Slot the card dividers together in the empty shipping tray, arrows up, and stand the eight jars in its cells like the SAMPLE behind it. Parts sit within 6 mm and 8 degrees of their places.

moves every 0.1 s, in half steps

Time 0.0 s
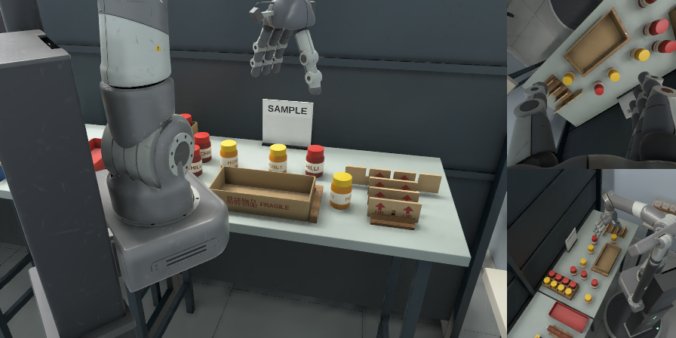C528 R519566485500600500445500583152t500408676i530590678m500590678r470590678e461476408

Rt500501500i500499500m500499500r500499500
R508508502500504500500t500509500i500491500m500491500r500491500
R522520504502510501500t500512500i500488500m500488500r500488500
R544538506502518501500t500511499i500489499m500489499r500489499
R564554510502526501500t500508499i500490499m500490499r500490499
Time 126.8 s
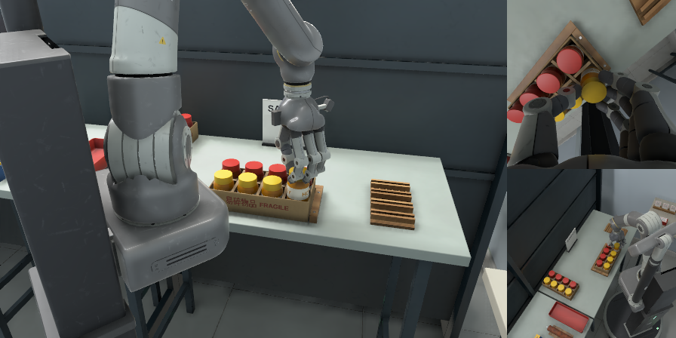C528 R525618466504600493550492414039t500472675i530520676m500535679r470520676e465479430

R500532500503500499500
R500528500
R498522499
R500514500
R501506498
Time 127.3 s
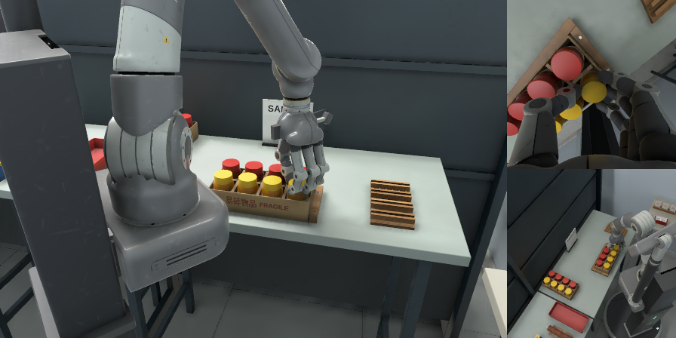C528 R525625467504600494550493414039t500472675i530520676m500535679r470520676e467481437

R500502500
Rt500510498i500499500m500482495
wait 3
Rt500508498m500486497
Rt500503499m500495499
Rt500499500i500501500m500501500r500501500
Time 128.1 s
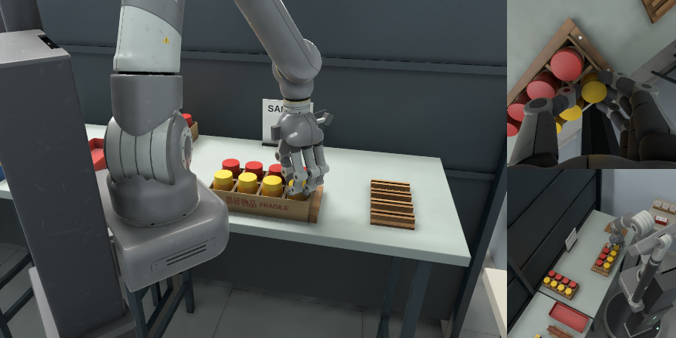C528 R525625467504600494550493414040t500472675i530519676m500535679r470521676e467481437

R500498500t500498500i500503500m500502500r500502500
R500484500t500496500i500504500m500503500r500504500
R500464500t500495500i500505500m500504500r500505500
R498436499t500487500i500517501m500511499r500516501
R494414499t500484501i500522502m500513500r500521502
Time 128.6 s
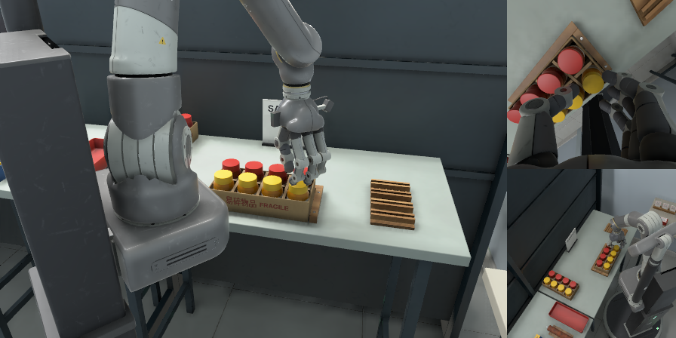C528 R524617467504600494550493414052t500466676i530526676m500541679r470527676e465479429

R486406502499500502500t500486500m500508499
R475406505501500503500i500511501m500501500r500511501
R461410507503500504500m500497500
R452416507504500504500m500497500
R454432508504500504500e508506417
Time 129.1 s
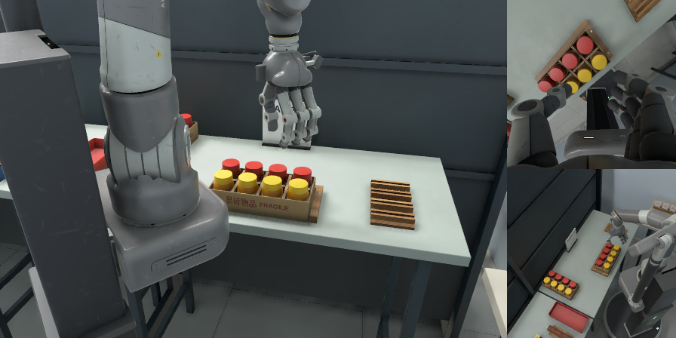C528 R515590468503600498550497414071t500452676i530545678m500546678r470545678e464476399

R462450508504500504500i500501500e510506440
R475466505
R483478503
R489488504501500503500
R495494502
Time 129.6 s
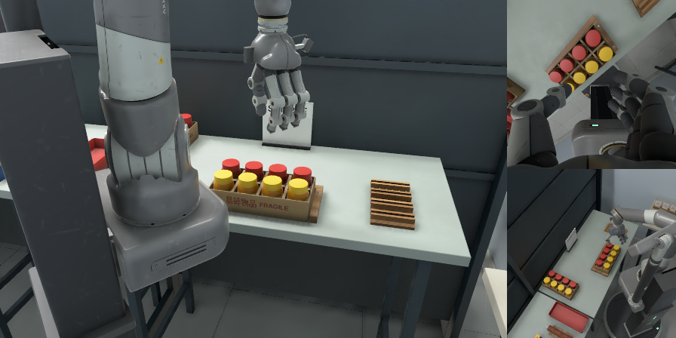C528 R509583470500600500550500414071t500452676i530545678m500546678r470545678e465477389

hold
hold
hold
hold
hold
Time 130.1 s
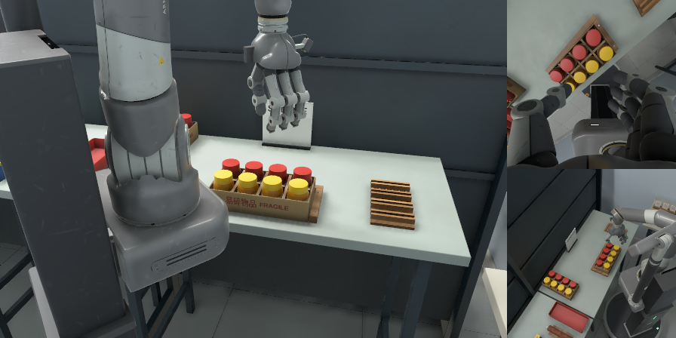C528 R509583469500600500550500414071t500452676i530545678m500546678r470545678e465477389

hold
hold
hold
hold
hold
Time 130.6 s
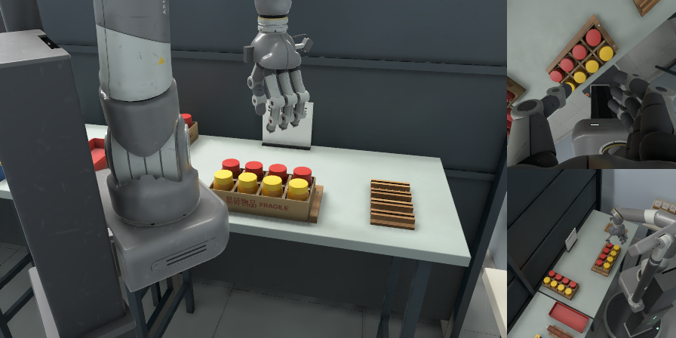C528 R509583469500600500550500414071t500452676i530545678m500546678r470545678e465477389

done
